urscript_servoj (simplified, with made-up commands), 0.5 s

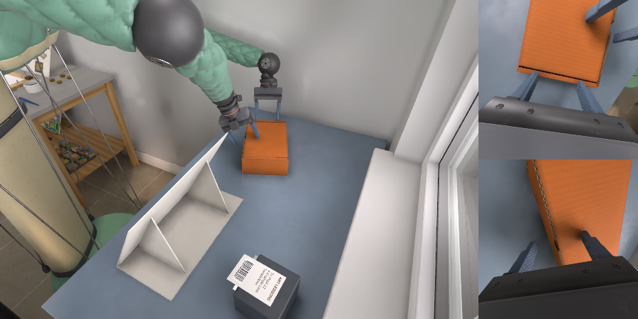R joints 75 12 -124 88 45 -58 20, 730 54 68, 38 -5 -92, 91 -12 39, 86. L joints 42 32 -59 72 76 -70 -71, 825 174 85, -6 -42 -90, -99 13 0, 74. Torso joints 925. Base. Camera 695 -821 700, 1 77 -64, 100 -4 -4
right: servoj([1.3059, 0.2139, -2.1712, 1.5379, 0.7881, -1.0106, 0.3457])
right: rq_move(56)
left: servoj([0.7369, 0.5556, -1.0330, 1.2631, 1.3292, -1.2134, -1.2424])
left: rq_move(82)
set_torso([0.925])
set_base([0.000, 0.000, 0.0000])

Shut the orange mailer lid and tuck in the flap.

right: servoj([1.3063, 0.2061, -2.1811, 1.5226, 0.8148, -0.9918, 0.3338])
right: rq_move(57)
left: servoj([0.7356, 0.5516, -1.0374, 1.2552, 1.3232, -1.2105, -1.2440])
